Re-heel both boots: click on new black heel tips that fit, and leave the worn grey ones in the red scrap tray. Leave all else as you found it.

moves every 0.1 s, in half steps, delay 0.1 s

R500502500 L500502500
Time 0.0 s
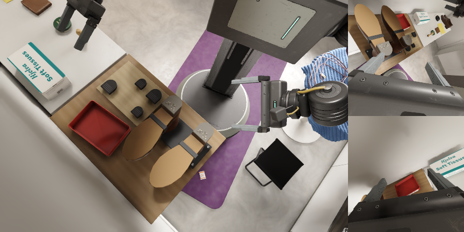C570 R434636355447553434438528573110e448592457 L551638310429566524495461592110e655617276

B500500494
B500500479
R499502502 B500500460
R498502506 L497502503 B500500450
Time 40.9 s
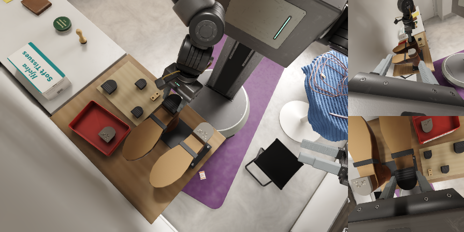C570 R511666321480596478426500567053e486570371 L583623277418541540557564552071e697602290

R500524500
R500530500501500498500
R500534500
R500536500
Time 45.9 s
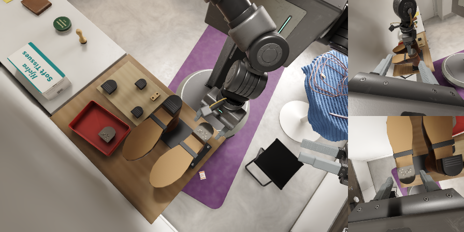C570 R537662299477594475426500567072e515572356 L583623277418541540557564552071e697602290

R494532493
R495524496
R496514499
hold
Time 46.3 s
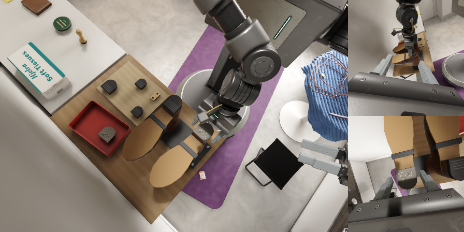C570 R536668298477594475426500567072e514575354 L583623277418541540557564552071e697602290

hold
R499502502500500500469
hold
hold
hold
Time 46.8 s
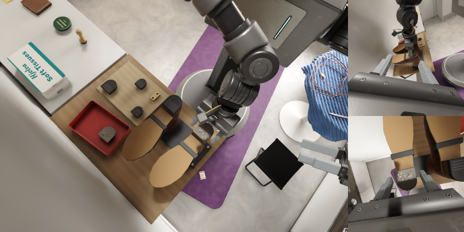C570 R536668298477594475426500567057e514575354 L583623277418541540557564552071e697602290

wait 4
R500498500
R500494500
R500488500
R500482500
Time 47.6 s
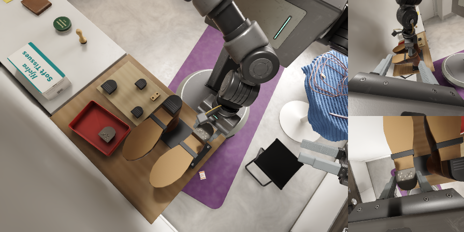C570 R536668298477594475426500567053e514575354 L583623276418541540557563552071e697602290

R499474502
R499468502
R499464502
R501474503
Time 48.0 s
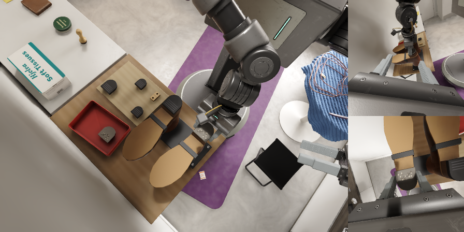C570 R536664297477594475426500567053e514572356 L583623276418540540557564552071e697602290

R502486501
R501488498
R500490500
R499494502
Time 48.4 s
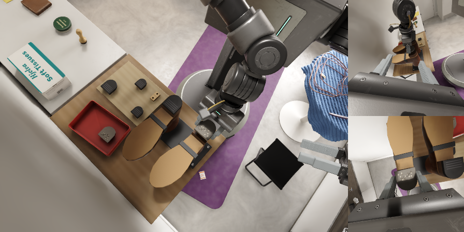C570 R536661297477594475426500567053e514571357 L583623276418541540557563552071e697602290

R499498502
hold
hold
hold
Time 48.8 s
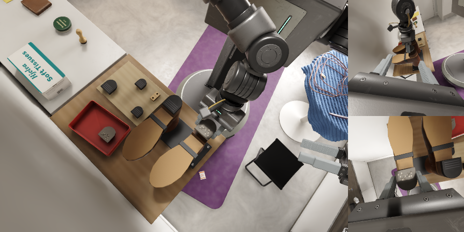C570 R536660298477594475426500567053e514570357 L583623277418541540557564552071e697602290

hold
R488490504
R469480507
R441480513e460474531
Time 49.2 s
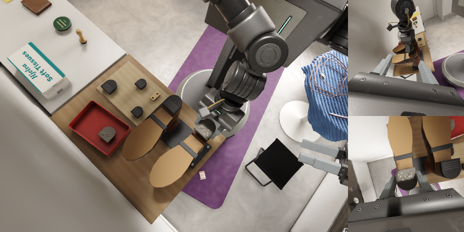C570 R533658298477594475426500567053e512569359 L584623277418540540557564552071e697602290

R415488518e442478537
R398498520500498500500e426486540
R390506521e419494541
R388514522e419502541
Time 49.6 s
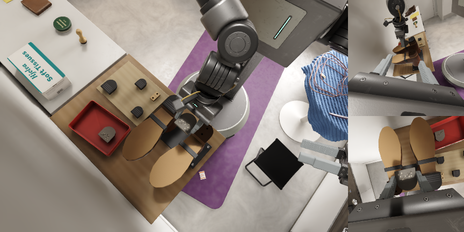C570 R515656302478594475425500567053e498567366 L583623277418541540557564552071e697602290

R388518522503498499500e421506542
R388524522e425510541
R388526522500498500500e427514542
R392530522500498500500
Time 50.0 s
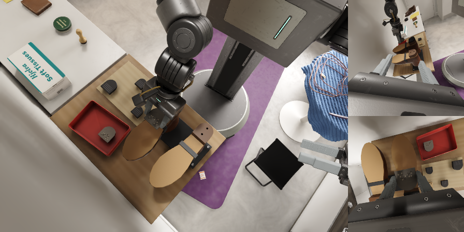C570 R492661306479595476425500566053e483570373 L583623277418541540557564552071e697602290

R392532522500498500500e422536540
R393536520500498500500
R393542520500498500500
R396544519500498500500e435548539
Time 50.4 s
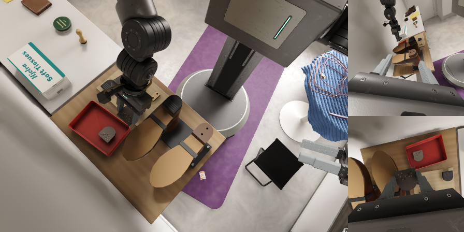C570 R473666309479595475424500565053e471576379 L583623277418541540557564552071e697602290

R398548520500498500500e438552538
R399554520500498500500e440560537
R402560519500498500500e449560531
R409568518500498500500
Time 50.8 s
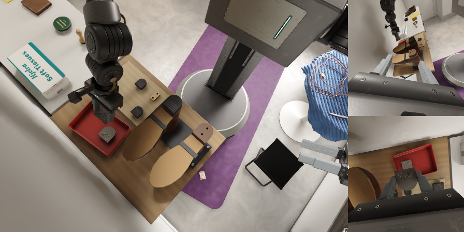C570 R453676313480595475423500563053e458587386 L583623277418541540557564552071e697602290

R414574515500498500500e464562520
R429582515e469564518
R444584512e477562508
R463574507
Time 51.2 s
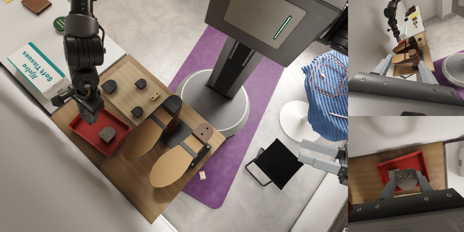C570 R435694317481595476422500562053e449605390 L583623277418541540557564552071e697602290

R480558503
R493540501
R499524502 L502502501
R501512503
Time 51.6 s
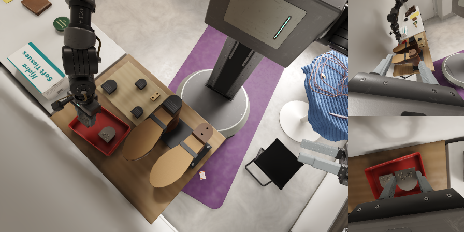C570 R432702317480595475422500562053e448610390 L583623277418541540557564552071e697602290

hold
R500502500
hold
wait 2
R500514500
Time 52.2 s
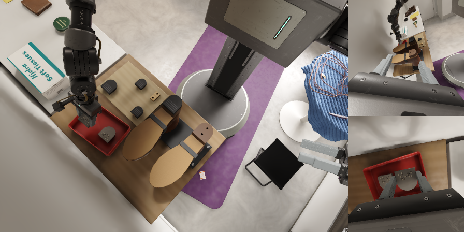C570 R432703317480595475422500563053e448611390 L583623277418541540557564552071e697602290

R500528500500498500500
R500542500
R498548499e496534500
R500546500e496534499
